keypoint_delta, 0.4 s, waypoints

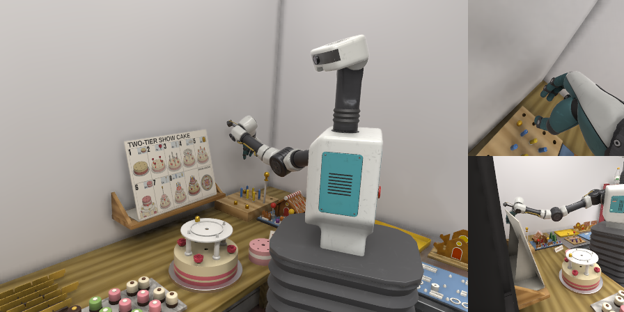R 82 432 1735, -12 98 18, 43 -11 89, 38, tips 15 21 125, 24 73 126, 6 73 125, -10 40 66, -22 39 60. Base. Camera 691, 1 25 97, 100 -4 0

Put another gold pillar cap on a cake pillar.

R499598501501499499502500498t500500500r500500500l500500500 B500500500
